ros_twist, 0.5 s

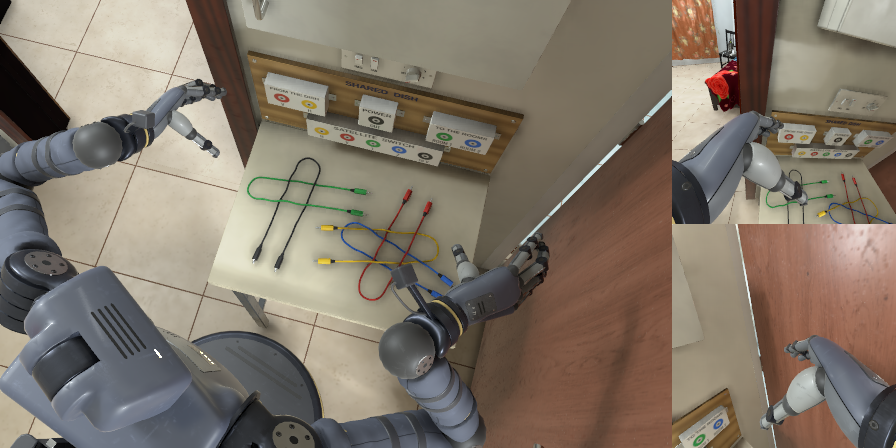R 494 -326 486, 80 18 -57, 48 -77 42, 96, tips 15 -12 123, 21 106 124, 4 106 125, -13 107 122, -28 104 102. L 475 200 365, 40 -63 -67, -85 -52 -2, 96, tips 15 12 123, 21 -106 124, 4 -106 125, -13 -107 122, -28 -104 102. Base. Camera 150 -266 1368, 26 17 -95, 54 -84 0

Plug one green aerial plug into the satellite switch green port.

right_twist: {linear: {x: 0.000, y: 0.000, z: 0.000}, angular: {x: 0.00, y: 0.00, z: 0.00}}
right_gripper: {position: 0.096}
right_thumb: {thumb_x: 0.000, thumb_y: 0.000, thumb_z: 0.000}
right_index: {index_x: 0.000, index_y: 0.000, index_z: 0.000}
right_middle: {middle_x: 0.000, middle_y: 0.000, middle_z: 0.000}
right_ring: {ring_x: 0.000, ring_y: 0.000, ring_z: 0.000}
right_little: {little_x: 0.000, little_y: 0.000, little_z: 0.000}
left_twist: {linear: {x: 0.000, y: 0.000, z: 0.000}, angular: {x: 0.00, y: 0.00, z: 0.00}}
left_gripper: {position: 0.072}
left_thumb: {thumb_x: 0.000, thumb_y: 0.000, thumb_z: 0.000}
left_index: {index_x: -0.013, index_y: 0.000, index_z: 0.000}
left_middle: {middle_x: 0.005, middle_y: 0.125, middle_z: -0.101}
left_ring: {ring_x: 0.005, ring_y: 0.133, ring_z: -0.100}
left_little: {little_x: 0.016, little_y: 0.135, little_z: -0.070}
cmd_vel: {linear: {x: 0.000, y: 0.000}, angular: {z: 0.000}}
